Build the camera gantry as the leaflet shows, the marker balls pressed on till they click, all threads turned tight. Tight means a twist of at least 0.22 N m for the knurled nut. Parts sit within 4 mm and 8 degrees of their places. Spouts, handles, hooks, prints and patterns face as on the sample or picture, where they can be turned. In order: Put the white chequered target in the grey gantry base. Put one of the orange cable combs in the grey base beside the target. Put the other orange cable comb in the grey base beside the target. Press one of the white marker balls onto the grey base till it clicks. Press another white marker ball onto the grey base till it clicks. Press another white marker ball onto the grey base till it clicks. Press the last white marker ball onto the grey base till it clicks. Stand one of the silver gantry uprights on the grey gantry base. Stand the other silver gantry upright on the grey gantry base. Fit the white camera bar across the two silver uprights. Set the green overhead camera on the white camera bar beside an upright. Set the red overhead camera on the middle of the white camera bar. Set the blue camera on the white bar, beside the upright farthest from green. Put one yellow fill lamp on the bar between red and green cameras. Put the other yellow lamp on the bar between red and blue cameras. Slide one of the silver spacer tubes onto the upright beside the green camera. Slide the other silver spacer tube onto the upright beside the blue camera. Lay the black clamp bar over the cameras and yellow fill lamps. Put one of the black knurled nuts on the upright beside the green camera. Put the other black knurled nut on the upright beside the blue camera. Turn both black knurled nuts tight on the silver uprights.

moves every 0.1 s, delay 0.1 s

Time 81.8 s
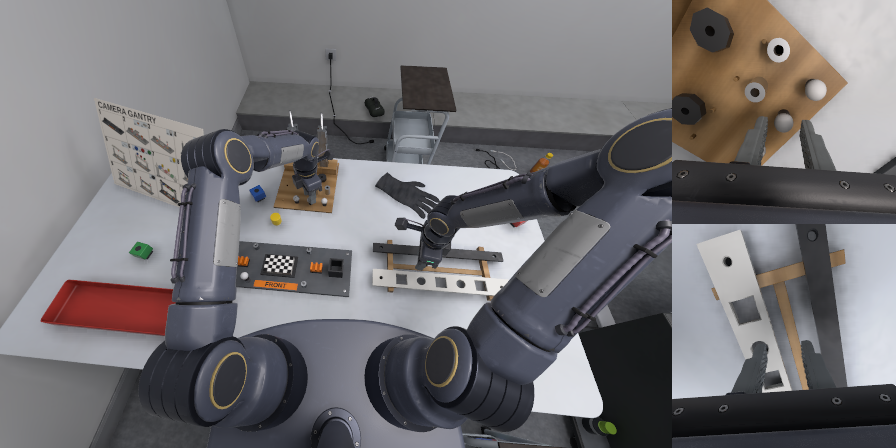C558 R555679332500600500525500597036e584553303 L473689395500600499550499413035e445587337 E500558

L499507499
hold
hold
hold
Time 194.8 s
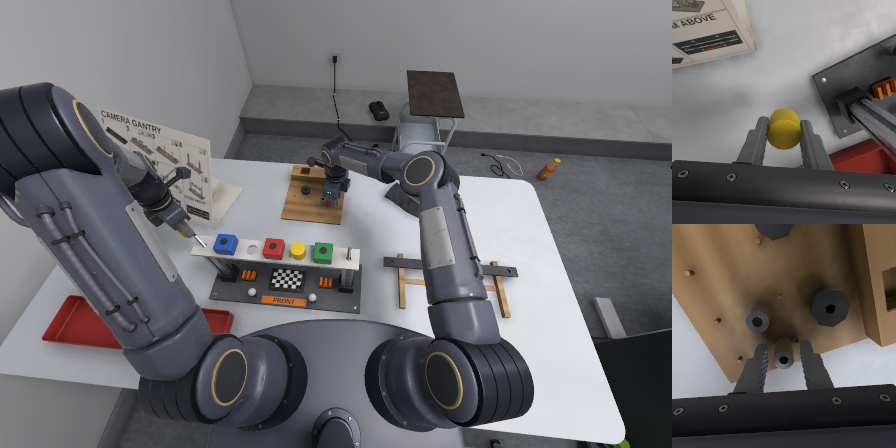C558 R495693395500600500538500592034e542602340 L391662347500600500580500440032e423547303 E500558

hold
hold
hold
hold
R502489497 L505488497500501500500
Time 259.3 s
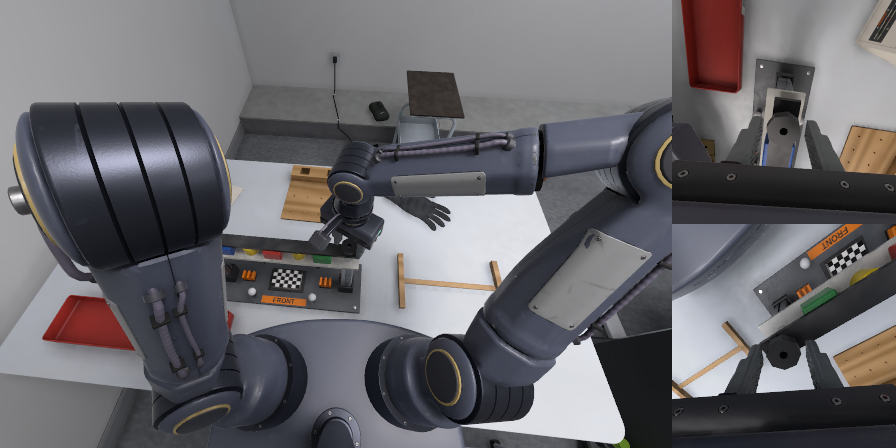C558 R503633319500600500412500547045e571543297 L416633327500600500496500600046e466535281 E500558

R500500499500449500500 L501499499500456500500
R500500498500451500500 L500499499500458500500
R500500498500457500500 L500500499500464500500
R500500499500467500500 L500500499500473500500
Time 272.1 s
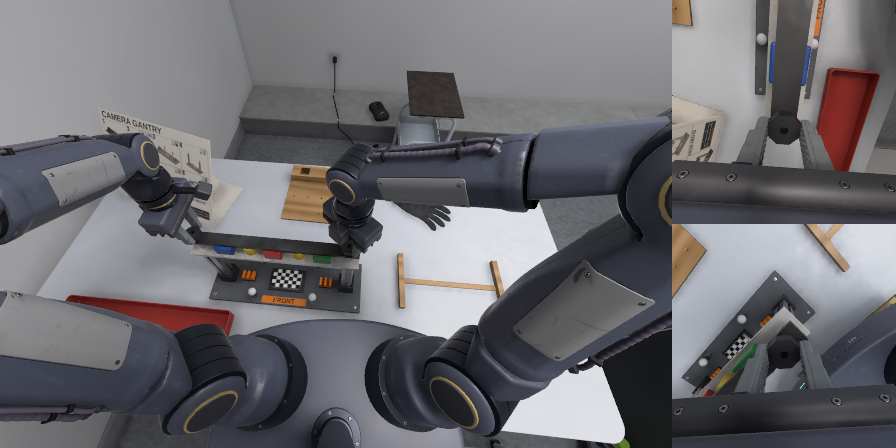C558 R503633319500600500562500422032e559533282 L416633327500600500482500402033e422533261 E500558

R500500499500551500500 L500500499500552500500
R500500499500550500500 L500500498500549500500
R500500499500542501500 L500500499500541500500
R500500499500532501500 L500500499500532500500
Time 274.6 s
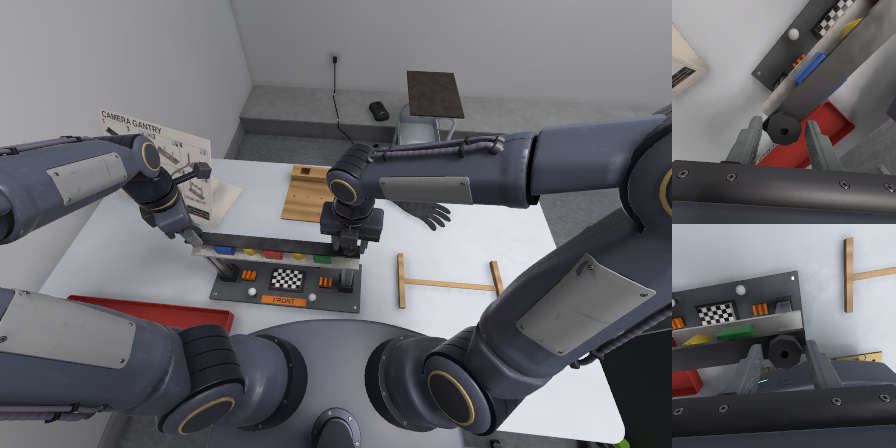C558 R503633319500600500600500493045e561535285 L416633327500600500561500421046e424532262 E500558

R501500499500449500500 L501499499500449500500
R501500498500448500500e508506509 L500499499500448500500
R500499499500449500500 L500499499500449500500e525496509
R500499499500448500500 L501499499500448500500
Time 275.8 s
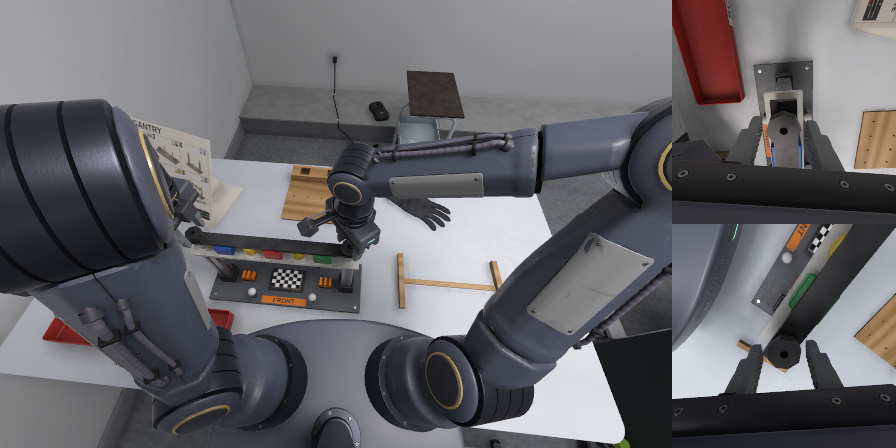C558 R503633319500600500436501577045e569541295 L416633327500600500515500599046e459532277 E500558

R500499499500448501500 L500499499500449500500
R501500499501448500500 L501499499500449500500
R500500499501450500500 L500500499500450500500
R500500498500458500500 L500500498500458500500e523520521
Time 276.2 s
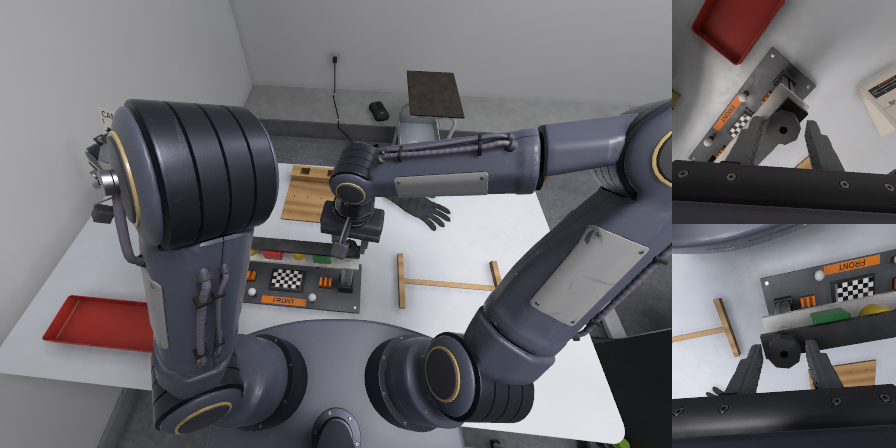C558 R503633319500600500401500510045e573545300 L416633327500600500442500581046e473539287 E500558

R500499499500468500500 L500499499500468500500
R500499499500483500500 L500499499500483500500
R499499499500494500500
hold
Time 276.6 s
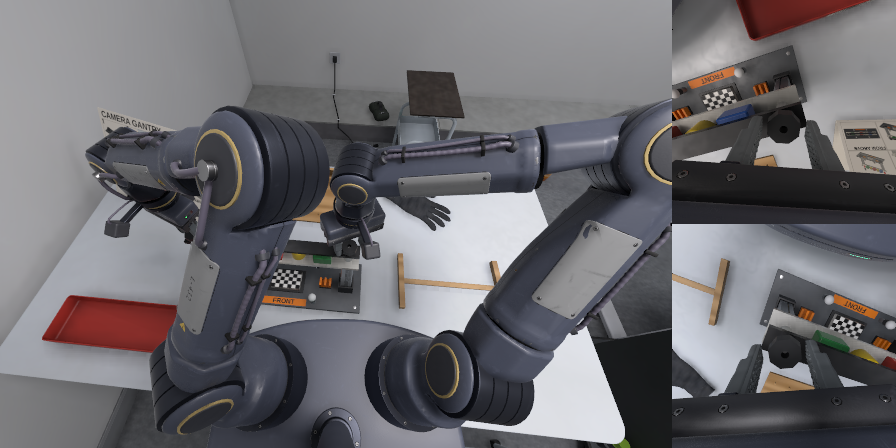C558 R503633319500600500407500464045e575549303 L416633327500600500411500546046e480545293 E500558

R500500499500500500474 L500500499500500500474
hold
hold
hold
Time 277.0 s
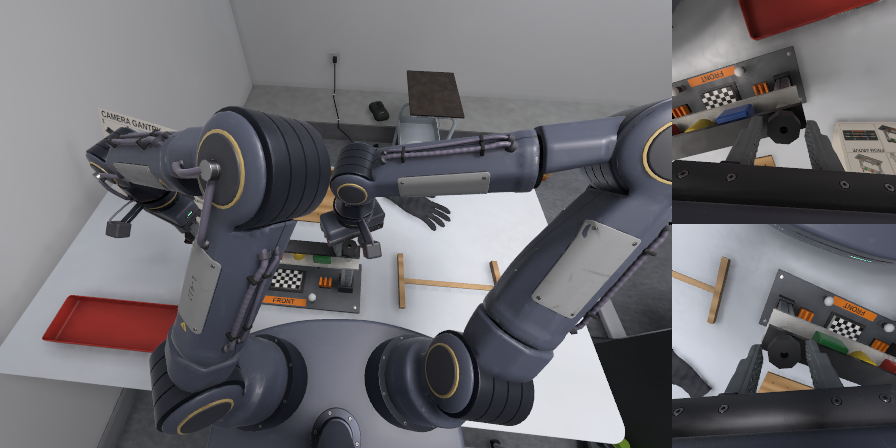C558 R503633319500600500408500462044e575549303 L416633327500600500410500544046e480546293 E500558

hold
hold
R500500499500501500500 L500499499501501500500
R500500499500506500500 L500500499501506500500
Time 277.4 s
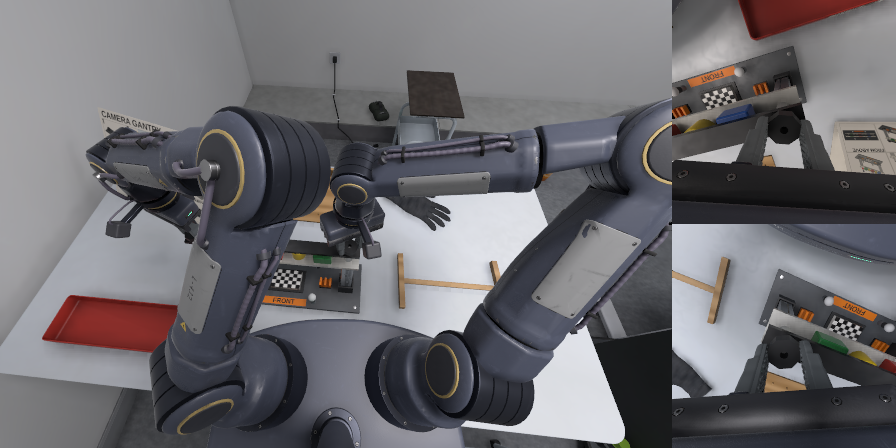C558 R503633319500600500408500462032e575549303 L416633327500600500410500544033e480545293 E500558

R500500499500513500500 L500500499500513500500
R500501499500520500500 L500500499500520500500
R500501499500527500500 L500500499500527500500
R500501499500538500500 L500500499500537500500
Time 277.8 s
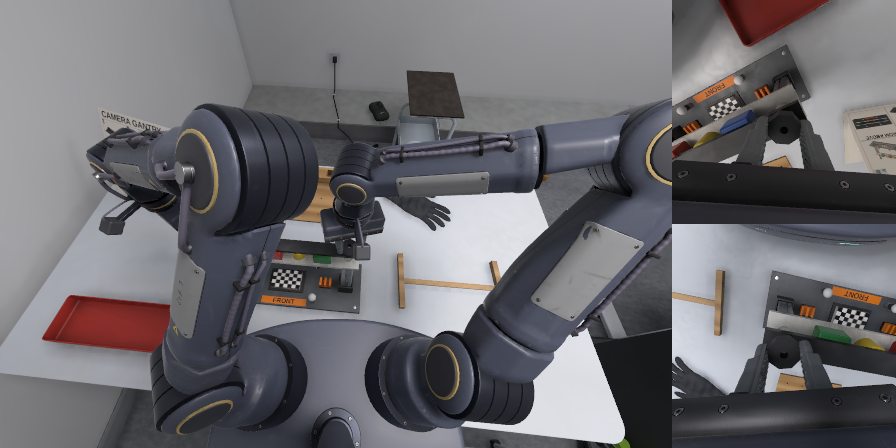C558 R503633319500600500401500484032e574547302 L416633327500600500423500564033e478543291 E500558

R500501499500547500500 L500500499500547500500
R500501499500551500500 L499500499500551500500
R500500499500550500500 L499500499500550499500
R500500499500551500500e494494492 L500500499500550499500
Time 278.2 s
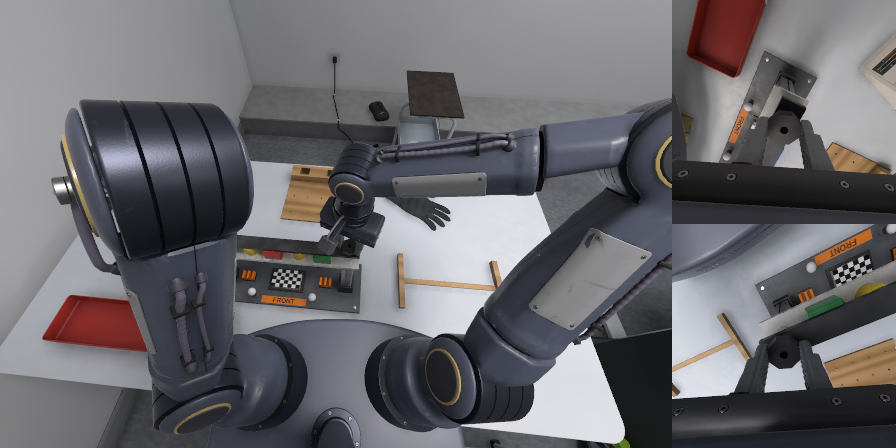C558 R503633319500600500414500551032e571543297 L416633327500600500482500598033e468536283 E500558

R500500499500551500500 L500500499500550500500
R500500499500551500500 L500500499500551500500
R500500499500551500500 L500500499500551500500
R500500499500551500500 L500500499500551500500
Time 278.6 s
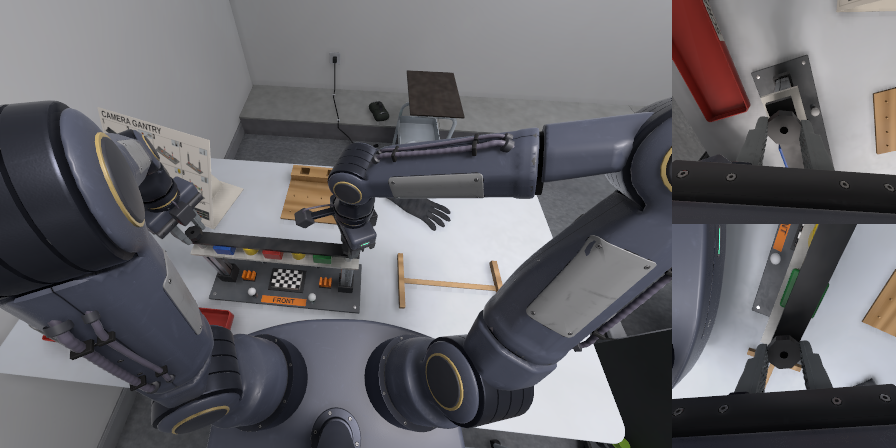C558 R503633319500600500473500596032e568540293 L416633327500600500555500584033e453531274 E500558

R500500499500550500500 L500500499500550500500
R500500499500551500500 L500500499500551500500
R500500499500552500500 L500500499500551500500
R500500499500550500500 L500500499500549500500
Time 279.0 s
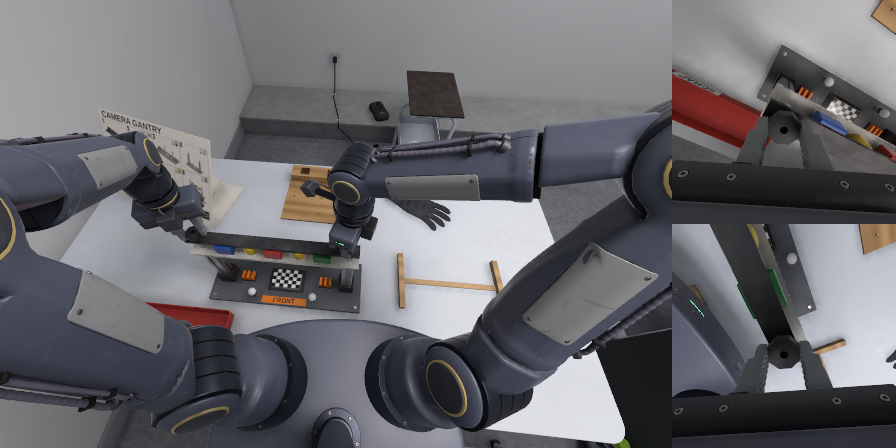C558 R503633319500600500547500588032e565537289 L416633327500600500598500522033e437530266 E500558

R500500498500550500500 L500500499500549500500e479503494
R501500498500551500500 L500500499500550500500
R501500499500551500500 L500500499500551500500
R500500499500551500500 L500500498500551500500
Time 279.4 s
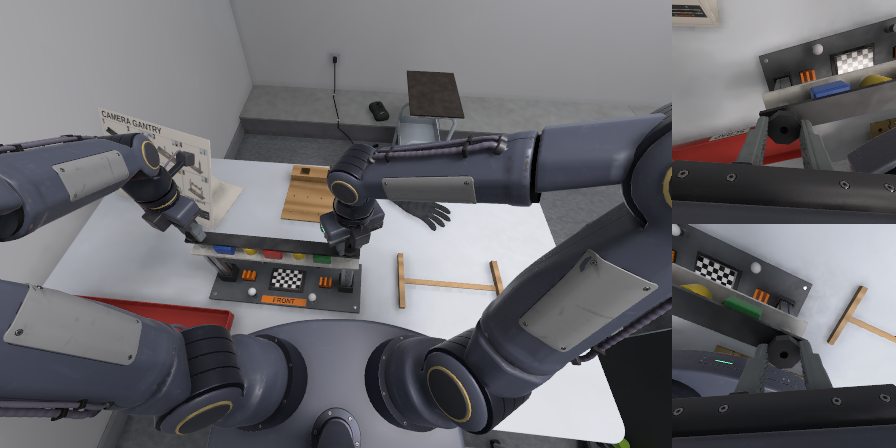C558 R503633319500600500595500531032e562536286 L416633327500600500586500449033e426531263 E500558

R500500499500551500500 L500500499500551500500
R501500498500550500500 L500500499500550501500
R501500499500551500500 L500500499500551501500
R500500499500550500500 L500500498500550500500
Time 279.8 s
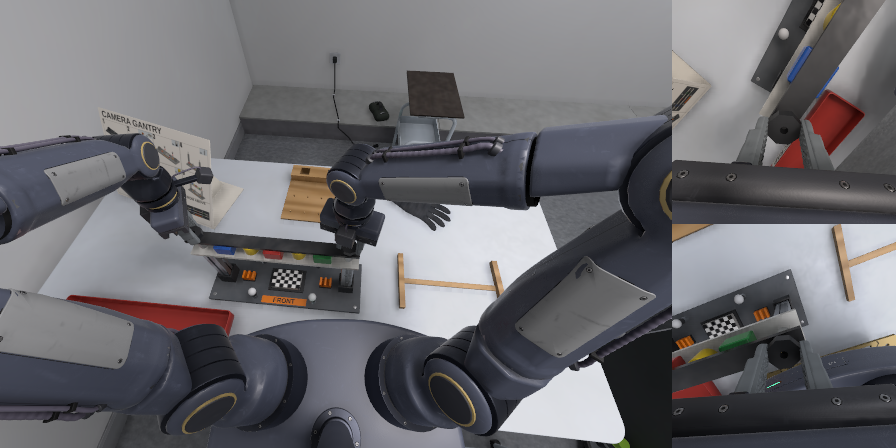C558 R503633319500600500590500457032e560534283 L416633327500600500527500404033e423532262 E500558

R500500499500550500500 L500500499500550500500
R500500498500551500500 L501500499500551501500
R500500498500552500500 L501500499500552501500
R500500499500551500500e497499497 L500500499501551500500
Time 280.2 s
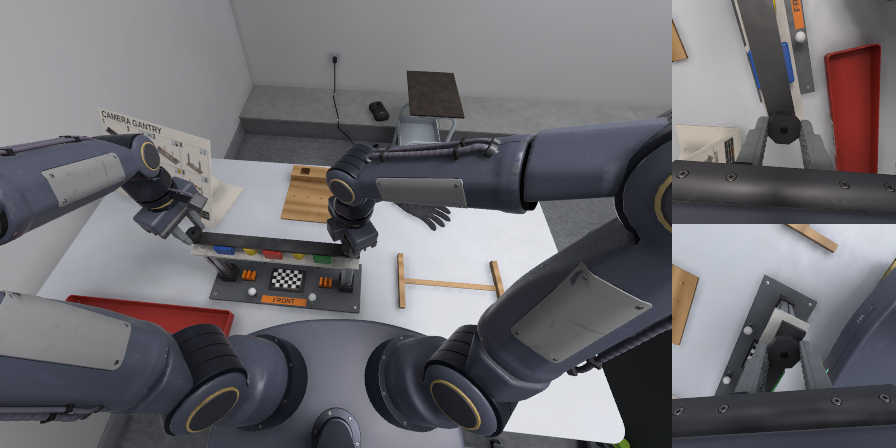C558 R503633319500600500536500407032e557533281 L416633327500600500454500411033e421533261 E500558

R500500499500549500500 L500500499500550500500
R501500499500542500500 L500500499500542500500
R501500499500532500500 L500500499501532500500
R501500499500518500500 L500500499501518500500
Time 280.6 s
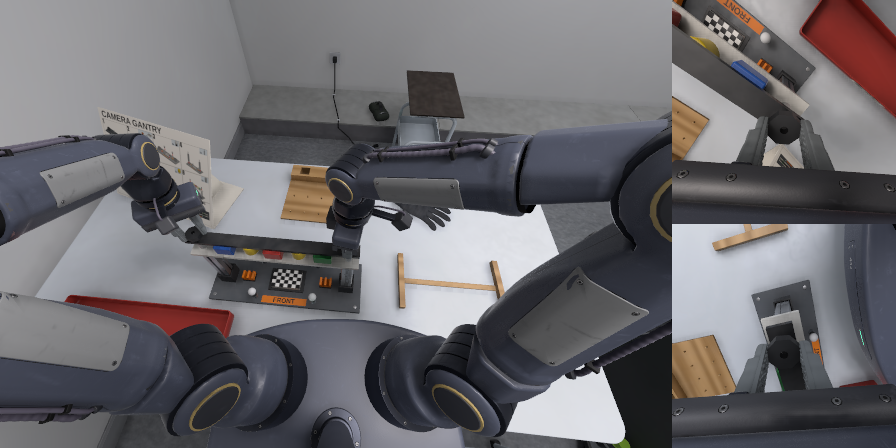C558 R503633319500600500470500405032e556532279 L416633327500600500408500460033e420533261 E500558

hold
R500499499500501500500
hold
R500500499500500500513 L500500499500500500513
hold
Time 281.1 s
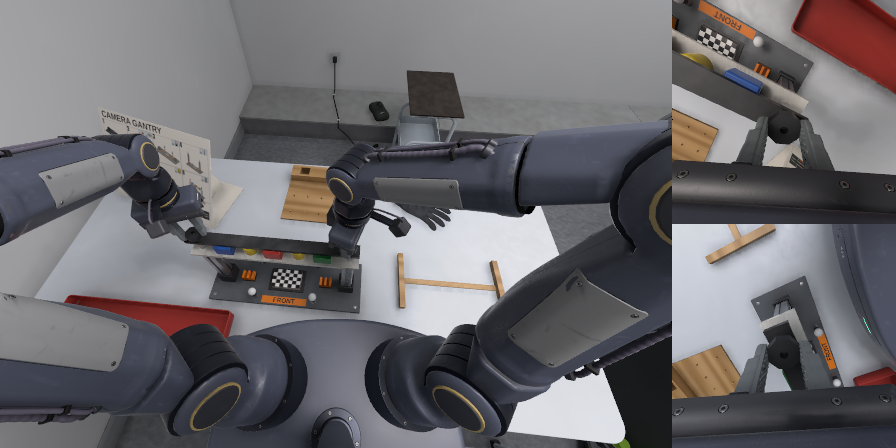C558 R503633319500600500460500408032e555532279 L416633327500600500405500470033e420533261 E500558

hold
hold
R500500499500498500500 L501499499501498500500
R501499498500487500500 L501499499501487500500e503499500
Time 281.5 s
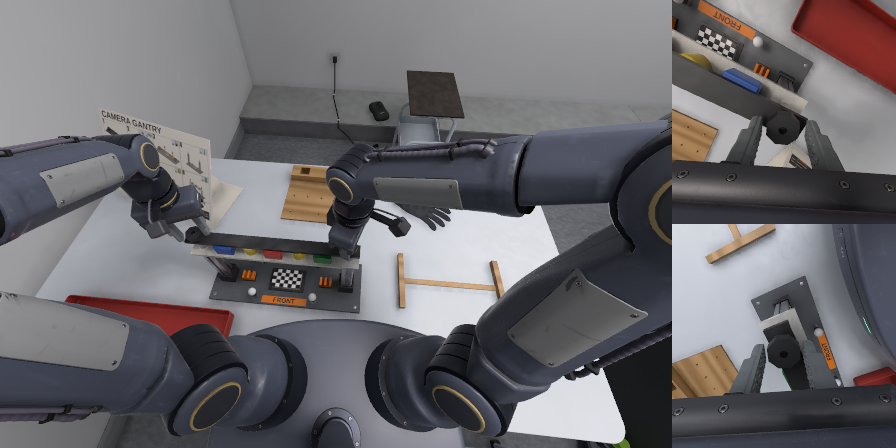C558 R503633319500600500460500408045e555532279 L416634327500600500405500470046e420533261 E500558

R501499498500475500500 L501499499500475500500
R501500499500463500500 L501499499500463501500
R501500499500453500500 L500499499500453501500
R501499499500449500500 L500499499500449500500
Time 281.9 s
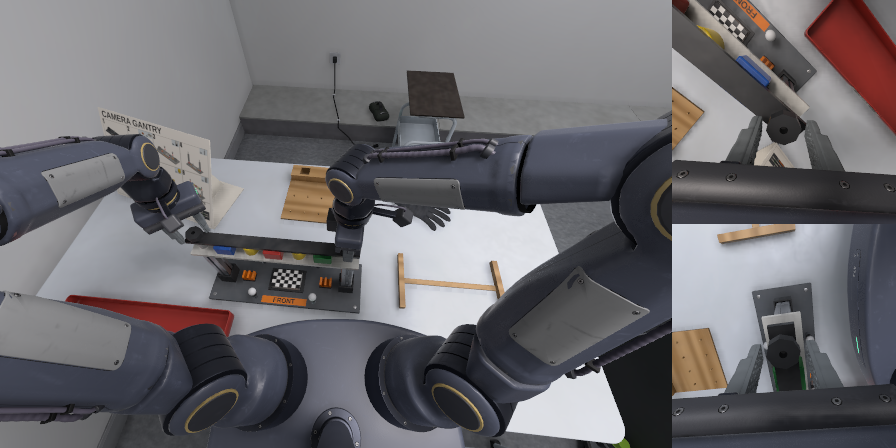C558 R503633319500600500494500400045e556533280 L416634327500600500421500439046e421533261 E500558

R501499499500449500500 L501499499500449500500
R500500499500449500500 L501499499500448500500
R500500499500448500500 L501499498500448500500
R500499499500449500500 L500499498500449500500
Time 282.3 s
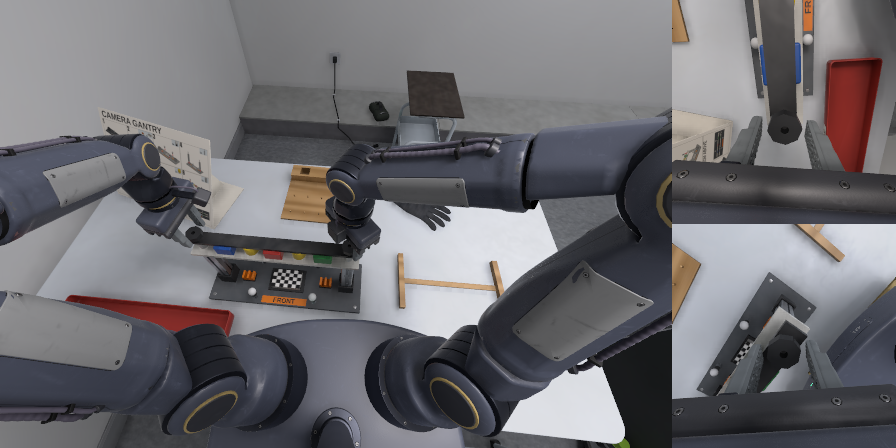C558 R503633319500600500565500424045e558533282 L416633327500600500486500401046e422532261 E500558

R501499499500448500500 L500500499500448500500e507498503
R501500499500448500500 L501500499500448500500
R501500499500449500500 L501499499500449500500
R500499498500449500500 L500499499500449500500e509498502
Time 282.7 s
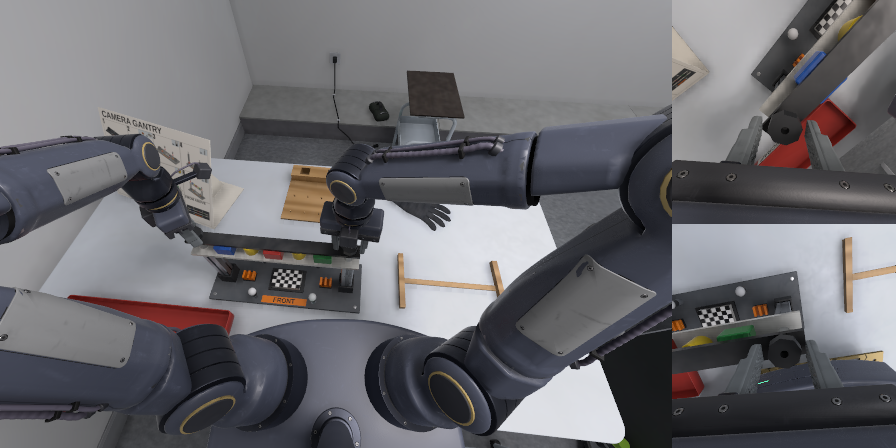C558 R503633319500600500600500492045e561535284 L416634327500600500559500420046e424532262 E500558

R500499498500449500500 L500499499500449500500
R501500499500448500500e508505510 L501499499500448500500e517497505
R501500500500449500500 L501499499500449500500
R501500499500448500500 L501499499500448500500
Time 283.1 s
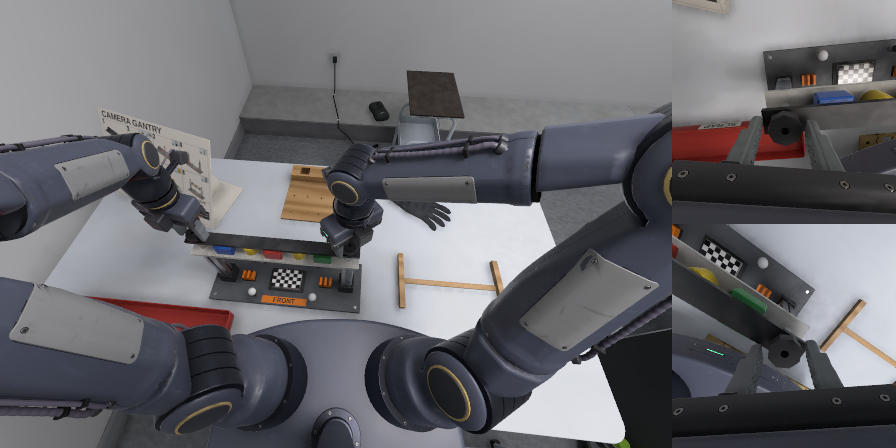C558 R503633319500600500583500555045e564536287 L416633327500600500596500474046e429531263 E500558

R500499498500449500500 L500499499500449500500
R500499499500450500500 L500499498500450500500e535498514
R500500500500451500500 L501499499500451500500
R501500499500458500500 L501500499500458500500
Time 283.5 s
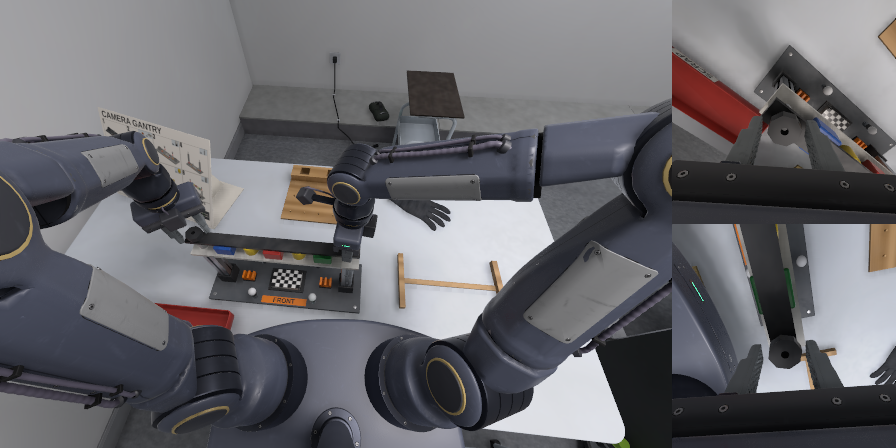C558 R503633319500600500520500598045e566538291 L416633327500600500587500549046e441530268 E500558

R501499498500468500500 L500500499500468500500
R500499498500482500500 L500499498500483500500
L500499499
L500500499500500500500
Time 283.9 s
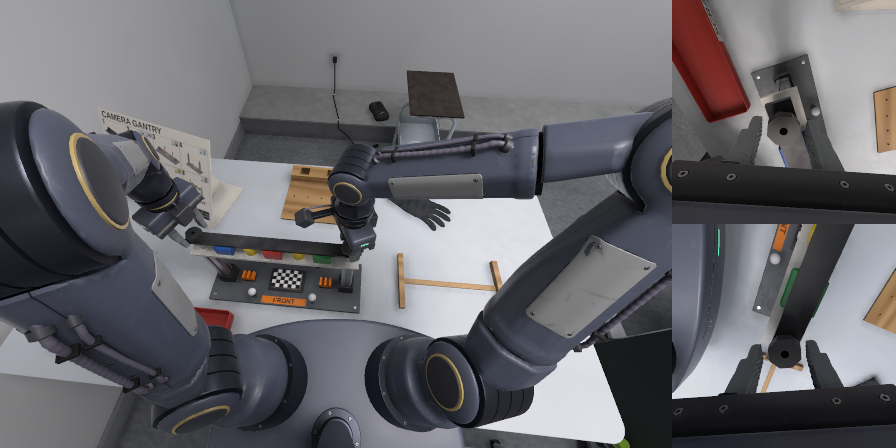C558 R503633319500600500464500593045e568540293 L416633327500600500546500589046e451531273 E500558

R500500500501500500474 L500500499500500500474
hold
hold
hold
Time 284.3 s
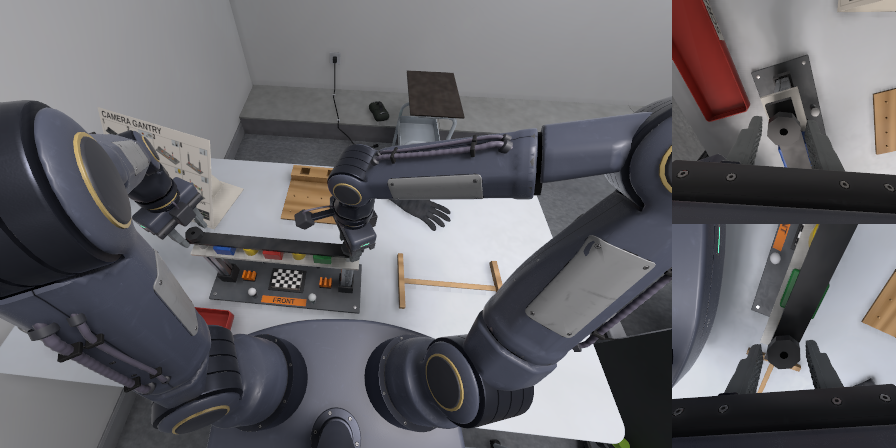C558 R503634319500600500463500593045e568540293 L416634327500600500545500589046e451531273 E500558

hold
hold
R500499499500501500500 L500499499500501500500
R500499499500506500500 L500499499500506500500
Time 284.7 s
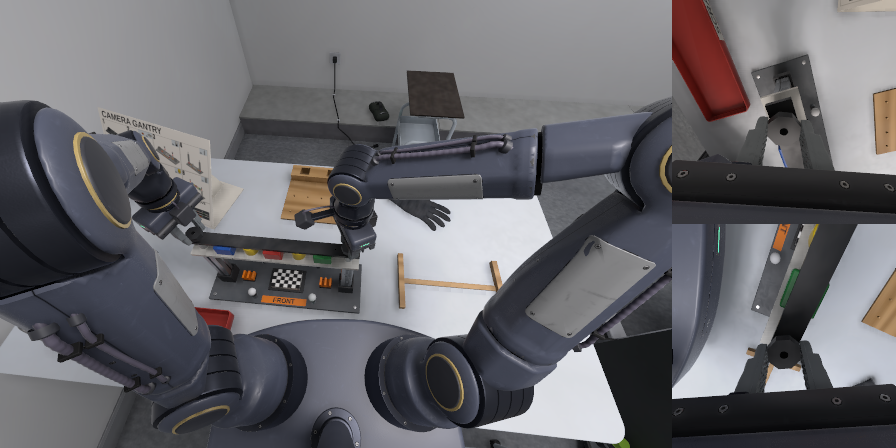C558 R503634319500600500463500593032e568540293 L416634327500600500545500589033e451531273 E500558

R500500499500512500500 L501500499500513500500
R500500498500520500500 L501500499500520500500
R500500498500528500500 L500500499500528500500
R500500499500538500500 L500500499500539500500
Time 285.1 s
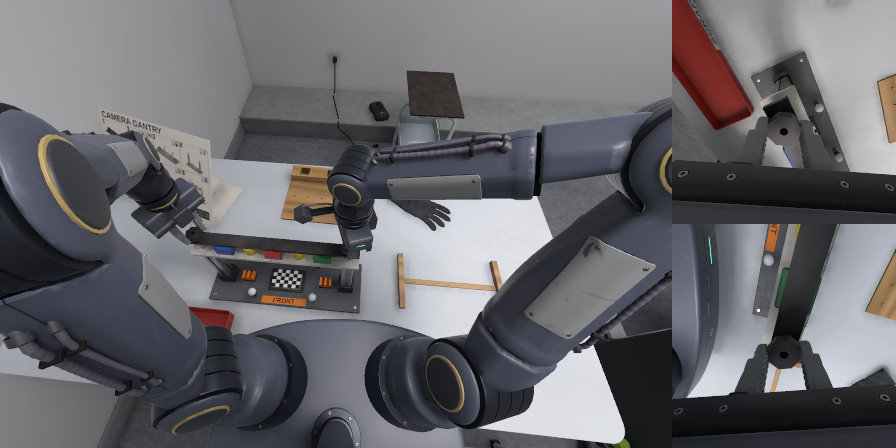C558 R503634319500600500480500598032e567539292 L416634327500600500561500579033e448530271 E500558

R501500499500547500500 L500500499500548500500
R500500499500551500500 L500500498500552500500
R500500499500552500500 L500500498500553500500
R500500499500551501500 L500500499500552500500
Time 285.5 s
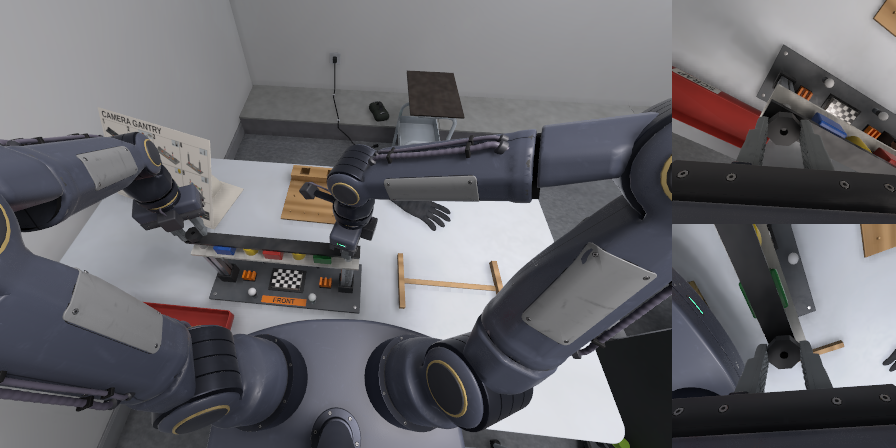C558 R503634319500600500544500590032e564537289 L416634327500600500597500524033e434530266 E500558

R501499499500551501500 L500500499500551500500
R500499499500551500500 L500500498500551500500
R500499499500551500500e497498496 L500500498500552500500
R500499499500551500500 L500500499500553500500
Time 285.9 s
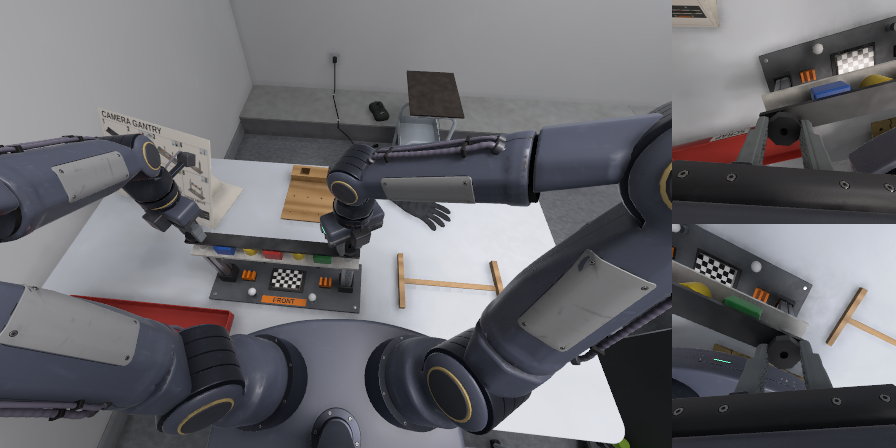C558 R503634319500600500591500542032e562535286 L416634327500600500590500457033e424532262 E500558

R501499499500552501500 L500500499500553500500
R500499498501551500500 L500499499500552500500
R500499498501551500500 L500499498500552500500
R500499499500552500500 L500499499500553500500
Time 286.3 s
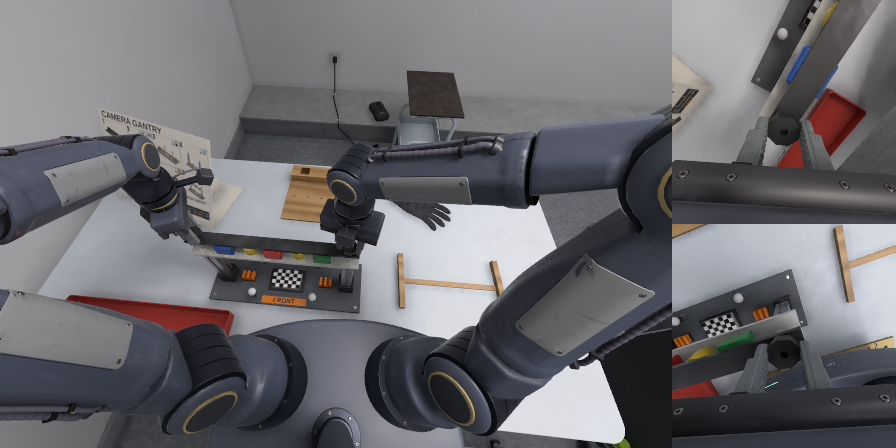C558 R503634319500600500591500459032e560534284 L416634327500600500524500403033e422532262 E500558

R500499499500552500500 L500499499500553500500
R500499499500551500500 L500499499500552500500
R500499499501550500500 L500499499500552500500
R500499498501542500500 L500499499500543500500
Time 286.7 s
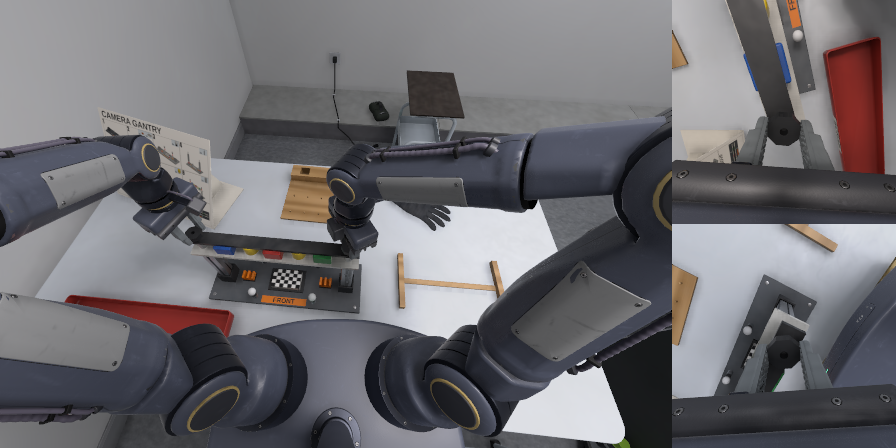C558 R503634319500600499536499407032e557533281 L416634327500600500448500415033e420533261 E500558

R500499498501533500500 L500499499500533500500
R500499499500519500500 L500499500500520500500
R500499499500508500500
hold
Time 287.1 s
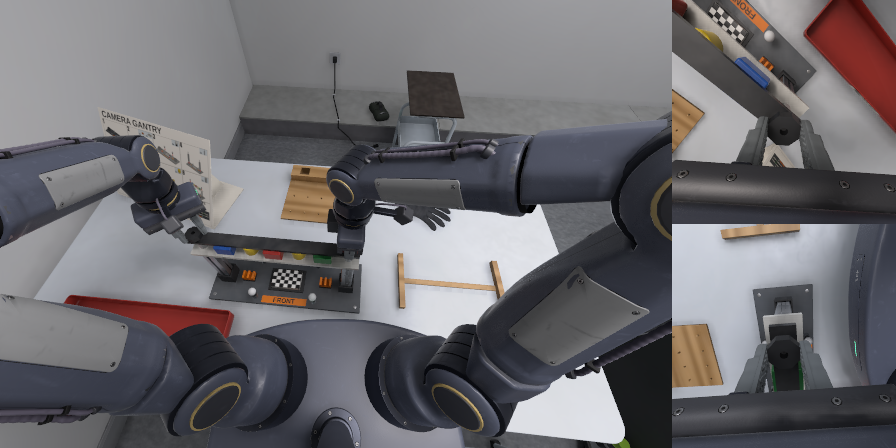C558 R503634319500600500490500400032e556532280 L416634327500600500415500448033e420533261 E500558

hold
R500500499500502500523 L500500499500502500523
hold
hold
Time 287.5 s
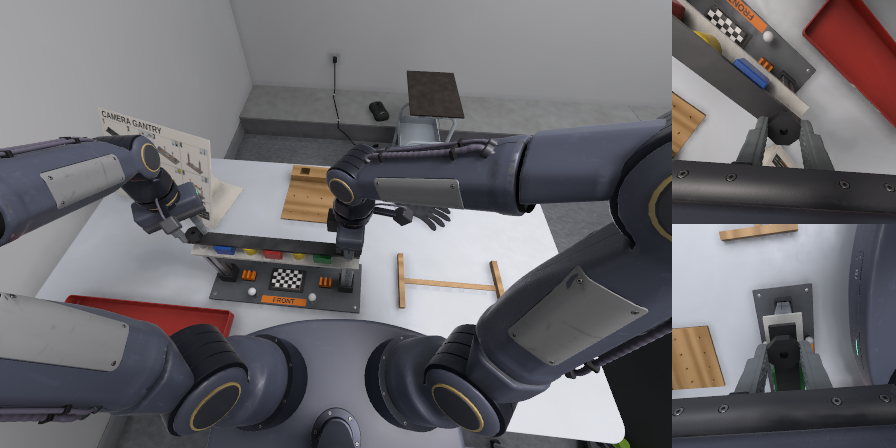C558 R503634319500600500489500401032e556532280 L416634327500600500414500449033e420533261 E500558

hold
hold
R501497498 L501496499
R501487498 L501486499
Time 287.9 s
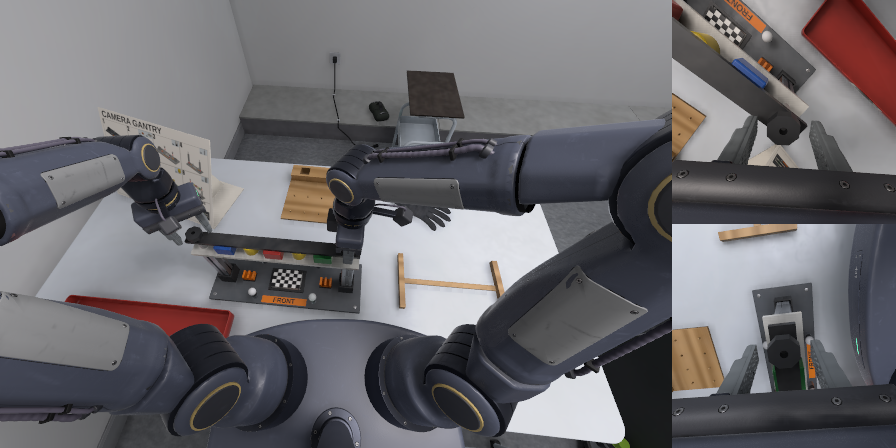C558 R503634319500600500487500401055e556532280 L416634327500600500413500450056e420533261 E500558

R501475498500500500525 L500476499500500500525
R503468498 L497468498
R509466497500498500500 L492466497500498500500e480508480
R522473493500493500500 L479473493500493500500e480509481
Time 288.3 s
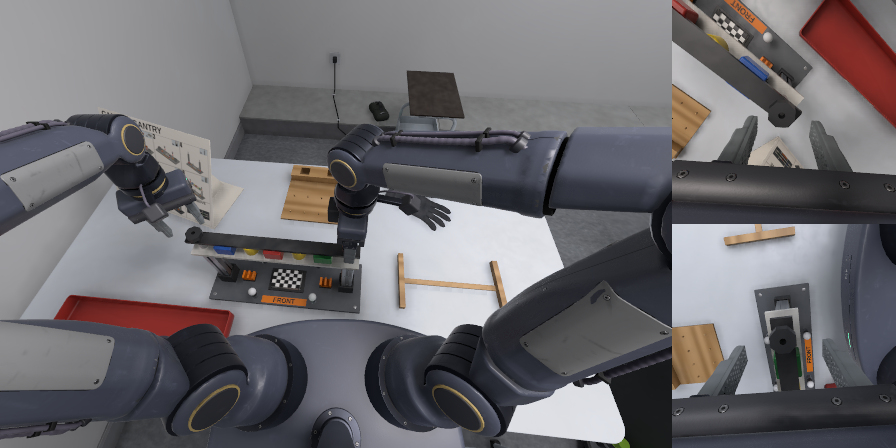C558 R504623319500600500488500401080e559532276 L415623327500600500413500450056e416534255 E500558

R535481488500488500500 L467482489500488500500
R543488485500486500500 L458487486500485500500
R544490485500486500500 L457490486500486501500
R536493488500488499500 L465493489500489501500
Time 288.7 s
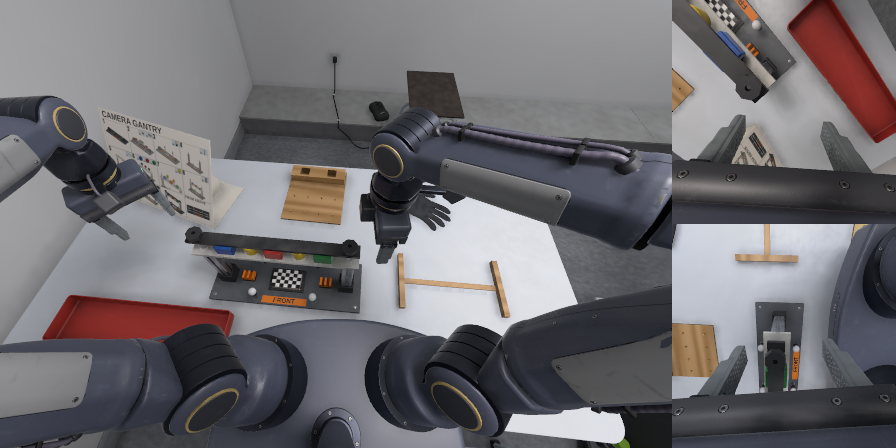C558 R517616315500600500503500400080e571533264 L402616323501600500422501438081e408538247 E500558

R524496492500492499500 L477495493500492500500
R513498496 L488497497
R504499498500499500500
hold
